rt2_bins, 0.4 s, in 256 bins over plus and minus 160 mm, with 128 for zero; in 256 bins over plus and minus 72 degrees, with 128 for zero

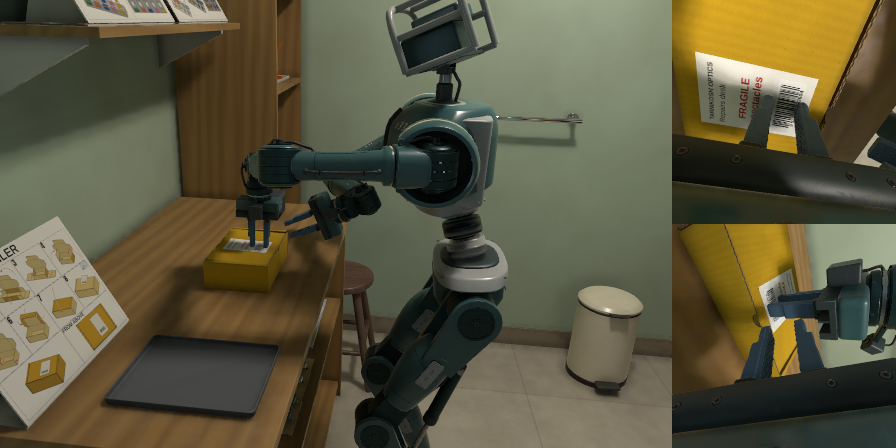R 385 -2 131, 91 -1 -42, 42 -1 91, 24. L 473 -4 85, 2 0 -100, -100 0 -2, 25. Base. Camera 111 1383 649, 11 -94 -34, -99 -12 2

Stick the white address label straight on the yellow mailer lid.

0 131 89 147 128 144 128 76 125 148 166 128 126 131 72 128 128 128
